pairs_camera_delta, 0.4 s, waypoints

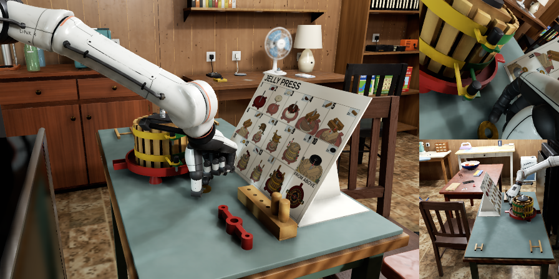R -15 130 896, 1 95 32, 29 -31 90, 17, tips 24 39 155, 24 92 157, 9 61 93, -14 58 84, -30 58 76. Base. Camera 414, 0 -95 -31

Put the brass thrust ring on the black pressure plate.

position x=+0 y=-41 z=-3 rotation rx=+0.6 ry=+0.0 rz=-0.1 grip=-16 thumb thumb_x=+0 thumb_y=+8 thumb_z=-3 index index_x=+1 index_y=-8 index_z=-3 middle middle_x=+0 middle_y=+2 middle_z=-4 ring ring_x=-1 ring_y=+1 ring_z=-3 little little_x=+0 little_y=+1 little_z=-3
